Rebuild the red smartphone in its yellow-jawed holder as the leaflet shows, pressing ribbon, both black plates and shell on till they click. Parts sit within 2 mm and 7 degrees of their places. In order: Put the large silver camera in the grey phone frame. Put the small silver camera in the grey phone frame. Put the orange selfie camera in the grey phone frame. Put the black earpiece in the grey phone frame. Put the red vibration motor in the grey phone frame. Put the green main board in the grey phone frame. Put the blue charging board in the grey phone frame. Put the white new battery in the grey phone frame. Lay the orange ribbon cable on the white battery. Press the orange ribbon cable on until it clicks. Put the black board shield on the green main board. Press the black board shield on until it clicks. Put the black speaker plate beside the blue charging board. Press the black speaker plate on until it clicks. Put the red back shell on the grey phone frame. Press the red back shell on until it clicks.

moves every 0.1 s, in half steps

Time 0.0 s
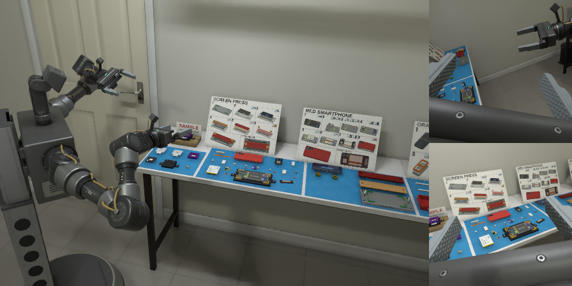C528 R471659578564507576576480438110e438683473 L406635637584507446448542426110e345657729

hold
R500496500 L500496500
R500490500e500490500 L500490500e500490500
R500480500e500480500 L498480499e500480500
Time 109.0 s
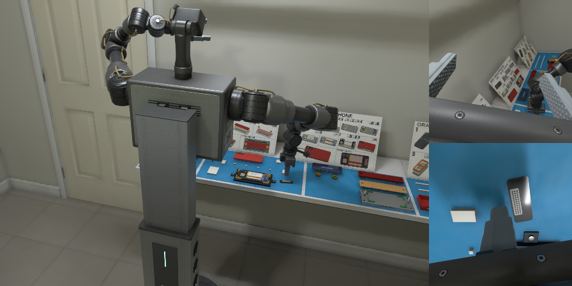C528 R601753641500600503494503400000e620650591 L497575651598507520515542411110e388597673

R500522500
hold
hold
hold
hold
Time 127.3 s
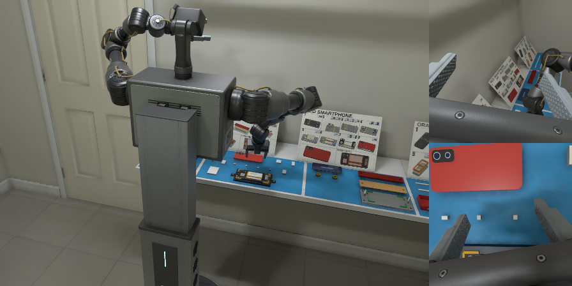C528 R563742669502590545600500496085e606639615 L497575651598507520515542411110e388596673

R488500525504460500500e514508483
R489500523504458500500e517512480
R490500522502458501500
R489498523502458501500
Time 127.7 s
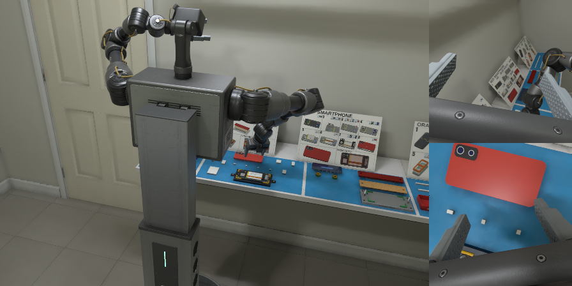C528 R561742674489589545597500525085e608640613 L497574651598507520515542411110e388596673

R489498523503458502500
R489498523503458502500
R489498523502460501500
R490500522502460501500e492510507
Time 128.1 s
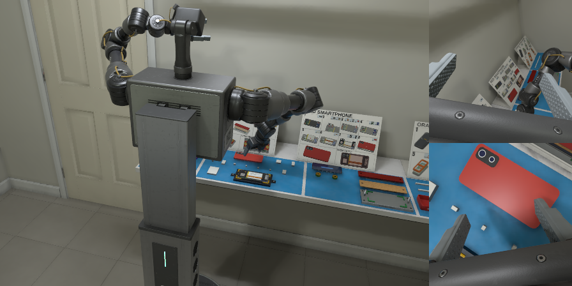C528 R558742679475588541586500552085e607639614 L497575651598507520515542411110e388596673

R491500520502460501500e493512505
R491500520502460501500e487506511
R490498522503460502500e481498521
R489500523502458504500
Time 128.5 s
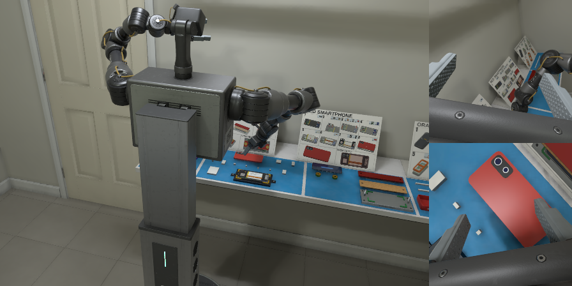C528 R557742683464587534568500574085e604640616 L497575651598507520515542411110e388596673

R490500522501458503500
R490498522502460501500
R491504520502460501500e462512529
R491510520501460503500e455522529
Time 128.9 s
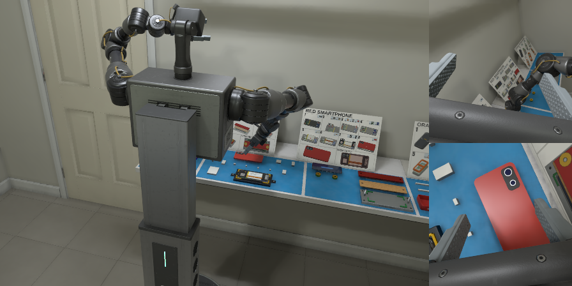C528 R554742687454586522544500590085e598641622 L497574651598507520515542411110e388596673

R492518518501464503500
R493524517500470500500
R497532510500480500500
R497532505
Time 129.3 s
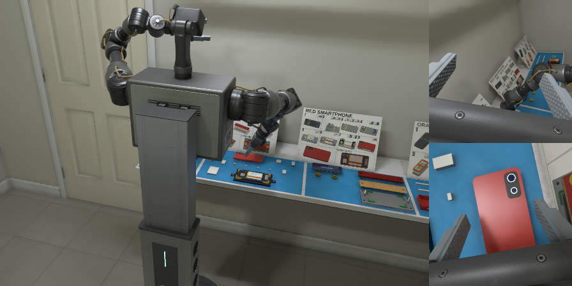C528 R553747690450586513526500597085e587646628 L497575651598507520515542411110e388596673

R501524498
hold
hold
R500500500500500500500
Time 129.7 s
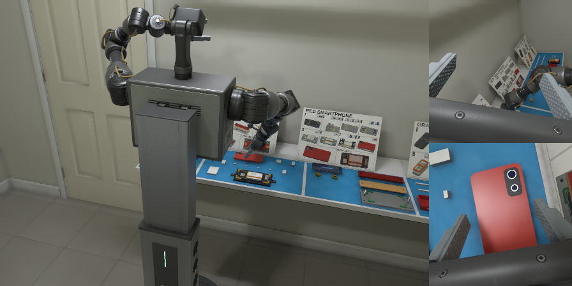C528 R553749690450586513526500597085e586649628 L497575651598507520515542411110e388596673

hold
hold
R500510500
R500520500
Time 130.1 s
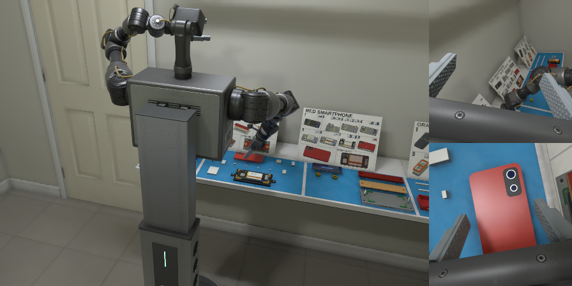C528 R553751690450586513526500597085e585649628 L497575651598507520515542411110e388597673

R500524500
R501518503
R500512500
hold
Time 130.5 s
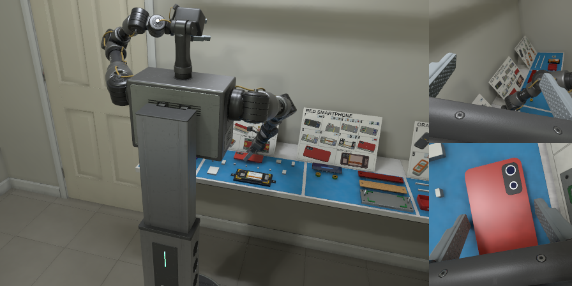C528 R553754690450586513526500597085e582653628 L497575651598507520515542411110e388596673

hold
hold
R502498501500500500486
hold
hold
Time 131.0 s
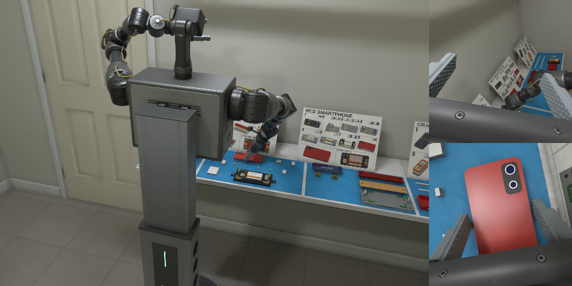C528 R554754690450586513526500597076e583653628 L497575651598507520515542411110e388597673

hold
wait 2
R498490499500500500494
R499470497
R501454482
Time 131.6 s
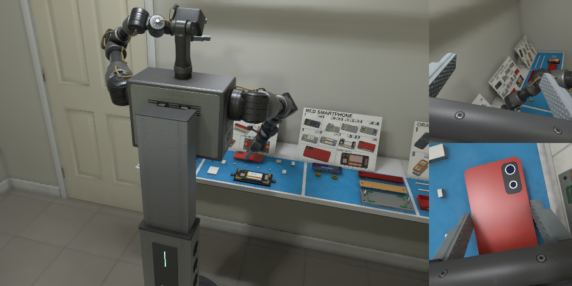C528 R553752690450586513526500597075e584651628 L497575651598507520515542411110e388597673

R501448450
R503458419e589452450
R504476398e590476437
R503492391
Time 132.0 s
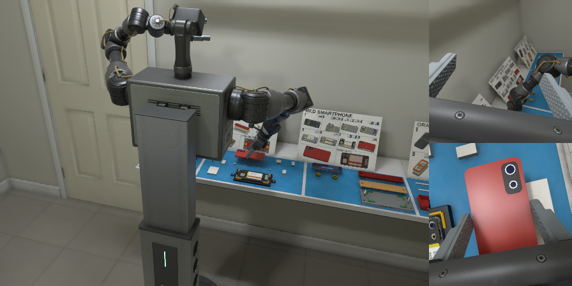C528 R554744676451586514526500596075e600642619 L497575651598507520515542411110e388597673

R502498388
R502500388
R502502388
R503508400
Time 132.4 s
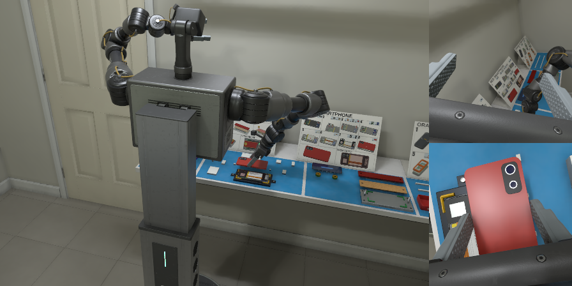C528 R555744654450586514526500596075e614640606 L497575651598507520515542411110e388597673

R502516413e535522439
R502526441
R502532469
R499526490
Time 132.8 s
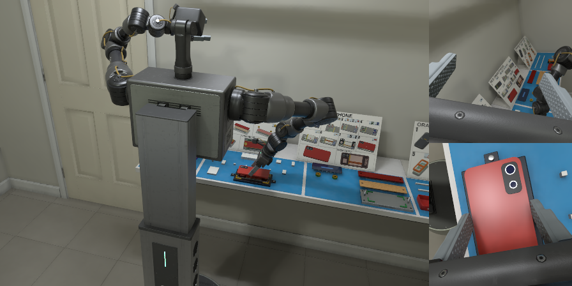C528 R555748641450586513526500597075e618645597 L497574650598507520515542411110e388596673

hold
R500504500
hold
hold
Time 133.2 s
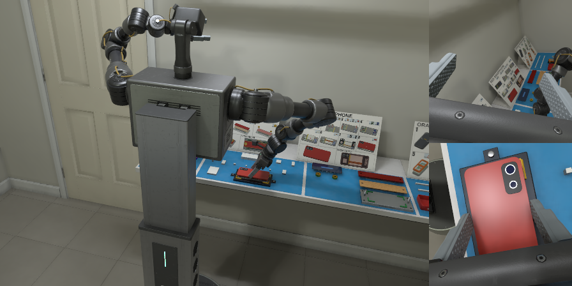C528 R555750641450586513526500597075e618646597 L497575651598507520515542411110e388596673

R500506500
R500512500
R500512500
R500510500500502500500
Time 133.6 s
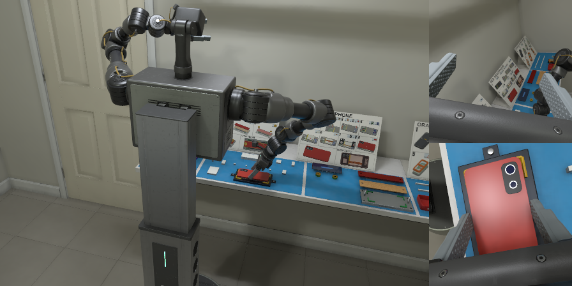C528 R555752641450586513526500597075e617647597 L497575651598507520515542411110e388596673

hold
hold
hold
hold
R500502500500500500510
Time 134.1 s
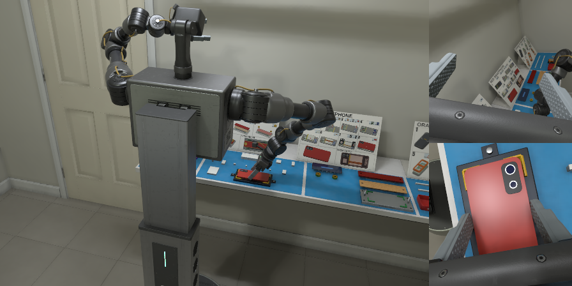C528 R555752641450586513527501596075e617647597 L497575651598507520515542411110e388596673

R500502500500500500505
hold
hold
hold
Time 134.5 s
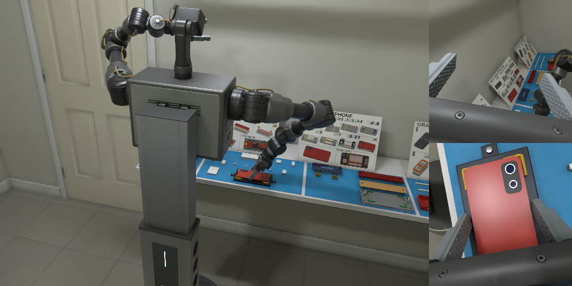C528 R555753641450586513527501596080e617648597 L497575651598507520515542411110e388596673

hold
R501498498
R501492498
R500486500
hold
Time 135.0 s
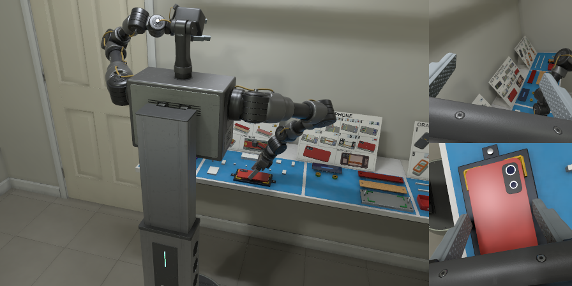C528 R555751641450586513527501596080e618647597 L497575651598507520515542411110e388596673

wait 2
R500500500500500500460
R500500500500500500460
R500498500500500500460
R500498500500500500460
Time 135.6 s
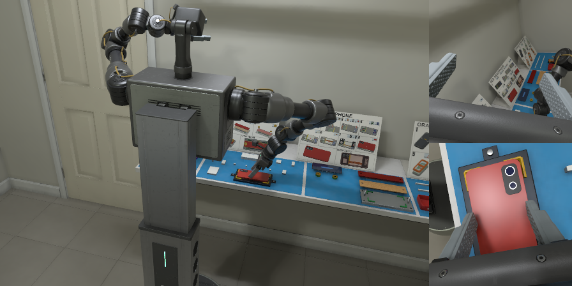C528 R555751641450586513527501596057e618646597 L497575651598507520515542411110e388596673

R500500500500500500466
hold
hold
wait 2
R504504498
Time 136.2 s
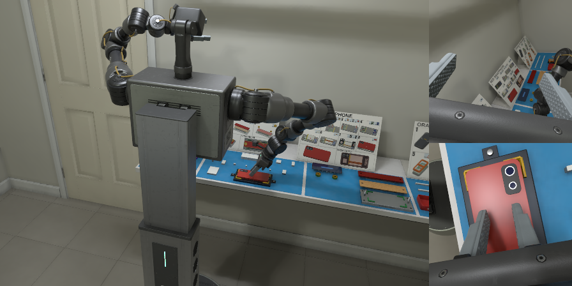C528 R555751641450586513527501596031e618646597 L497575651598507520515542411110e388596673

R506508497
R508516498
R506524497
R506526497
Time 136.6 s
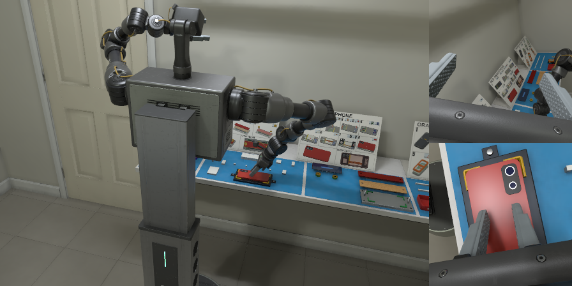C528 R556751641449585514527500596031e618647596 L496574650598507520515543411110e388596673

R506524497499500497500
hold
hold
hold
R507500495498500496529
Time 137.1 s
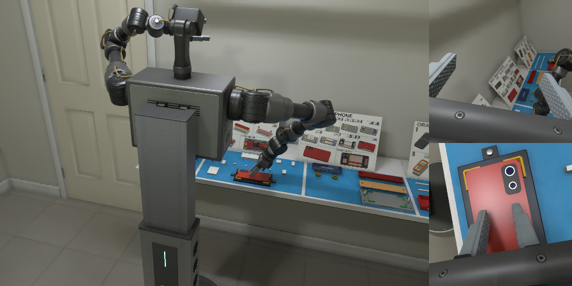C528 R556751641449585514527500596031e618647596 L496574650598507520515543411110e388597673

R509474496
R509434496
R510400499
R510392494e527426477
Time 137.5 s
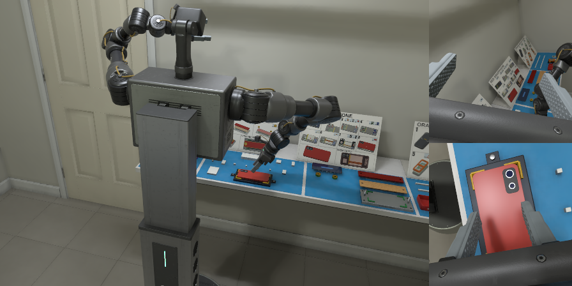C528 R558740641450586514527500596059e622639593 L497575651598507520515542411110e388596673

R510400494
R511420497
R510442499
R507468500
